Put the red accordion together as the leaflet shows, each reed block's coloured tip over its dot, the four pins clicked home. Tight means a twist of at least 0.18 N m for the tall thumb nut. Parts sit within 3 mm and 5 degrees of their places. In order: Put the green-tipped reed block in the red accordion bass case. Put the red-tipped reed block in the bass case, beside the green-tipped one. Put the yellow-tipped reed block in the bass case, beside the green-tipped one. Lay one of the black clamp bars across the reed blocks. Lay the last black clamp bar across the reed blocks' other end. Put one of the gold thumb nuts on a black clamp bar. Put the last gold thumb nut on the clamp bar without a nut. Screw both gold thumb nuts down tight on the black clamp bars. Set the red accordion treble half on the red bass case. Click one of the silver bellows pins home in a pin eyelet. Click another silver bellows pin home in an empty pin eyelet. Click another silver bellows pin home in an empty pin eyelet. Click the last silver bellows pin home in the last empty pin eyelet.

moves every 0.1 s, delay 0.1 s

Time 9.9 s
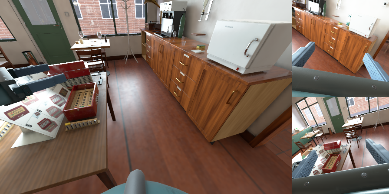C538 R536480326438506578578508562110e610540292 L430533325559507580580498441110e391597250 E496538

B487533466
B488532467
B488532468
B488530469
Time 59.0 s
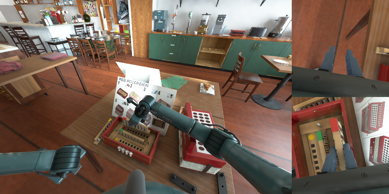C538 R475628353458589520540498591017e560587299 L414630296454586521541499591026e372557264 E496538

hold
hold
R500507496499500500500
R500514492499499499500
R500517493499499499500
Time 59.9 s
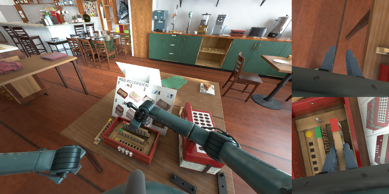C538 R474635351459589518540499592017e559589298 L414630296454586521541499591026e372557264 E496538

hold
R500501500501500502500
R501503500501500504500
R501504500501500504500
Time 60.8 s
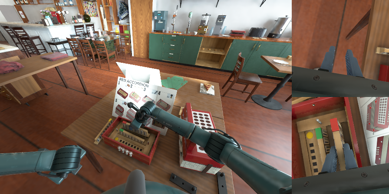C538 R474635351456588520539499592017e560590297 L414630296454586521541499591026e372557265 E496538

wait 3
R502503500
R502505500
R501500501
hold
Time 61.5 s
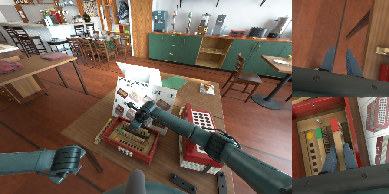C538 R474635351456588520539499592017e561590297 L415630296454586521541499591026e372557265 E496538

hold
R500500500
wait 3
R500501500
R500502500
R500504500
R500505499
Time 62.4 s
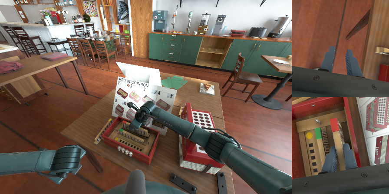C538 R474635351456587520540499592017e560590297 L414630296454586521541499591026e372557265 E496538

R500505499
hold
R499506499499500501500
hold
hold
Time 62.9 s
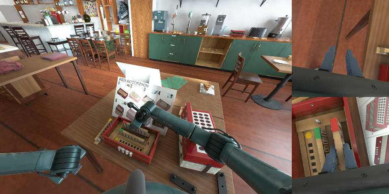C538 R475635352456588520539499592017e560590297 L415630296454586521541499591026e372557265 E496538

hold
R500506498
R501507497
hold
R502508497
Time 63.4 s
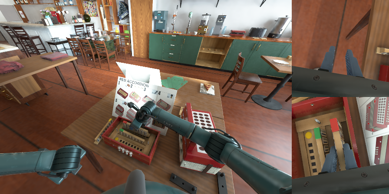C538 R475635352456588520540499592017e561590297 L415630296454586521541499591026e373557265 E496538

R502509496
R502500501500500500500
L501500501
hold
R502501500
hold
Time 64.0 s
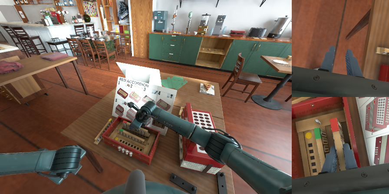C538 R475635352456587520539499592017e561590298 L415630296454586522541499591026e372558265 E496538

hold
R502499501
R502495501
R501491501
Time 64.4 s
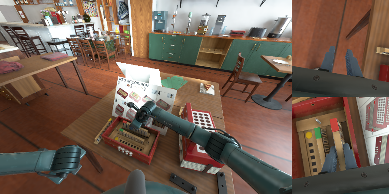C538 R475634352456588520539499592017e561590297 L414630296454586521541499591026e372557265 E496538

R499489500
R499492500
hold
R500499500
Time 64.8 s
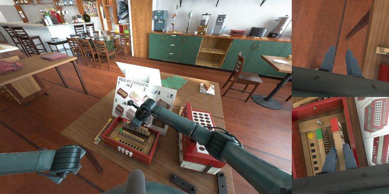C538 R475631352456588520540499592017e561589298 L414630296454586521541499591026e372557264 E496538

hold
hold
Re503495503
Re507486509
Re510479514
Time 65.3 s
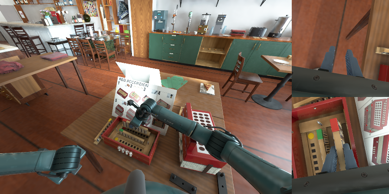C538 R475631351456587520539499592017e562586300 L414630296454586521541499591026e372557264 E496538

Re510477515
Re508476514
Re506475513
R500499500e504474513
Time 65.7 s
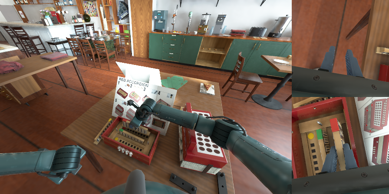C538 R475631351456587520539499592017e566576306 L414630296454586521541499591026e372557264 E496538

Re501478511
R501499501
hold
hold
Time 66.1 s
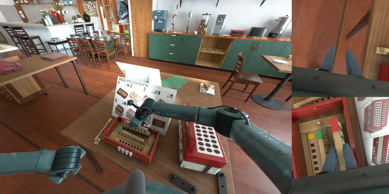C538 R475631352456588520539499592017e566571308 L414630296454586521541499591026e372557264 E496538

hold
R499503497499500499500
R499507495498500499500
R499509496499500499500
R499509499
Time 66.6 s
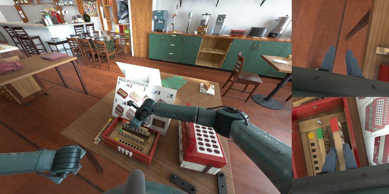C538 R475633350457588518539500592017e565572308 L414630296454586521541499591026e372557264 E496538

R498506500
R497502501
hold
hold
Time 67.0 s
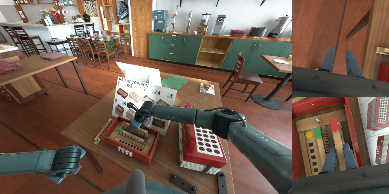C538 R474635351457589519540500592017e564572308 L414630296454586521541499591026e372557264 E496538

R499501500500500502500
R500503500501500503500
R500504500502500503500
R500504500501500503500
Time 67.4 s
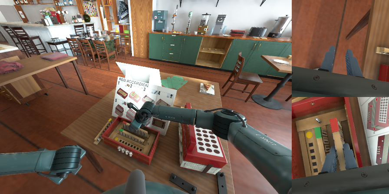C538 R474636351455587519540500592017e565574307 L414630296454586521541499591026e372557264 E496538

hold
hold
R500501500501500500510
R500501500501500500509
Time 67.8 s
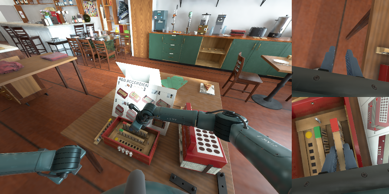C538 R474637351454586520540500592018e566574307 L414630296454586521541499591026e372557264 E496538

hold
R500501500
hold
hold
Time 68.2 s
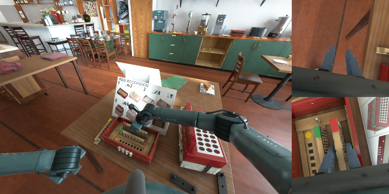C538 R474637351454586521540500592026e566574307 L414630296454586521541499591026e372557264 E496538

hold
R500488500 L502496508499505499534
R502474500499500500500 L505492518498512498500
R509465501 L507488527498518497500
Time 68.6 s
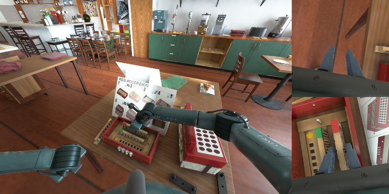C538 R474632350453586520540500592026e567572308 L415629299457587524548500588036e371556265 E496538

R517462501 L509486534497522496500
R527462502 L509486537496524495500
R536465503e534478497 L510488537496525496500
R540467503 L509491531496522497500
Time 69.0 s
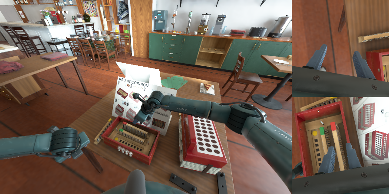C538 R485616351454586520540500592026e579564308 L419623314472591532575500567060e371551265 E496538

R541467503 L508494526496518497500
R540467503 L507496524496517497500e502491506
R540466503 L507497526496519498500
R540467503 L507498529496521498500
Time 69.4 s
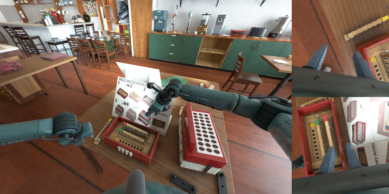C538 R503602353454586520540500592026e593556303 L422621326484593532590500544060e372547268 E496538

R540467503 L508499530496521498500
R540467504 L507500527496519499500
R540467504 L506501523496517500500
R539467503 L506504524496518500500
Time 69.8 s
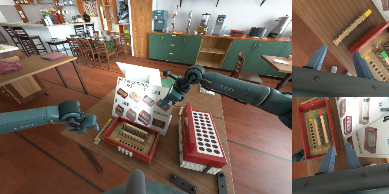C538 R520588354454586520540500592026e604550296 L425621337495596529599501517060e375547273 E496538

R537469502 L508506529495521499500
R531475503 L509509534494525500500
R523482502 L509512535494526501500
R512490501 L508518533495525501500
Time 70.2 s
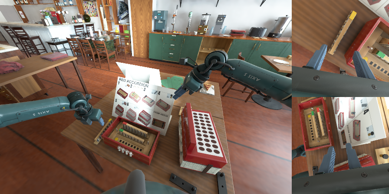C538 R533577355454586520540500592026e610546291 L429625351503598521599500483060e383548283 E496538

R504497500 L506523527496521501500
L503526516497512501500
L500524506
L499515501500501500500
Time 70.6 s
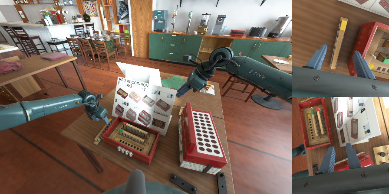C538 R534576355454586520540500592026e610545290 L431635358506599515593500464060e391554289 E496538

hold
L500500500501500500500
hold
hold
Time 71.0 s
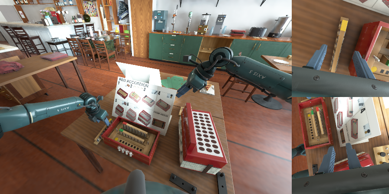C538 R534576355454586520540500592026e610545291 L430637358506598516593500464060e391555289 E496538

hold
hold
L501505503e505498505
L501511506e509503507
L501514505
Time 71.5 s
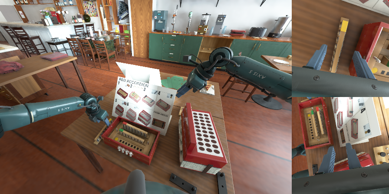C538 R534576355454586520540500592026e610545291 L431639360506598516593500464060e393555290 E496538

L501514502
L500509500500501500500
hold
L500500500
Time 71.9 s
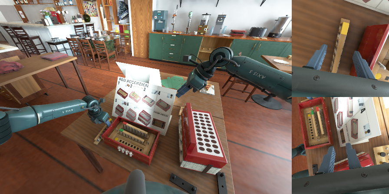C538 R534576355454586520540500592026e610545291 L431642360507598516593500463060e394557291 E496538

hold
L500501500500500500474
L500509500
L500518500500499500500
L500522500
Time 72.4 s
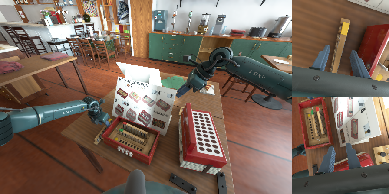C538 R534576355454586520540500592026e610545291 L431646360507598516593500463037e396559291 E496538

L499520500
L500512500
L500504500
hold
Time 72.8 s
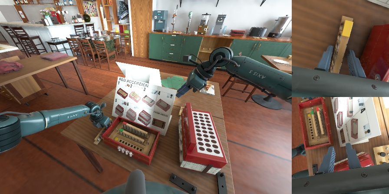C538 R534576355454586520540500592026e610545291 L431652360506598516593500464034e398562291 E496538

hold
L500500500500500500466
hold
hold
hold
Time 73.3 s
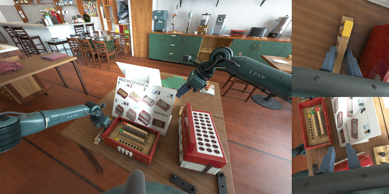C538 R534576355454586520540500592026e610545291 L431652360506598516593500464018e398562291 E496538

hold
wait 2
L500488499
L499474498
L496460494
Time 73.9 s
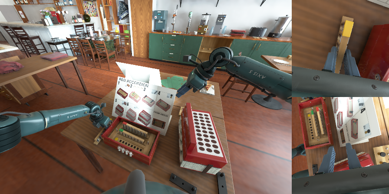C538 R534576355454586520540500592026e610545290 L431649360506598516593500464018e395559291 E496538

L496453488
L497448484500496500500
L501450482500492500500
L507465484500488500500
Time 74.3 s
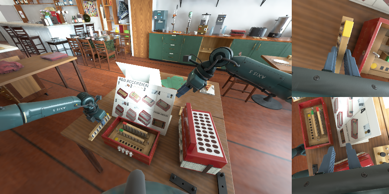C538 R534576355454586520540500592026e610545291 L429629355506598517595500467018e386549285 E496538

L513481487499484500500
L517493489499481500500
L519496490500480500500e507497507
L520499488500478500500e508496508
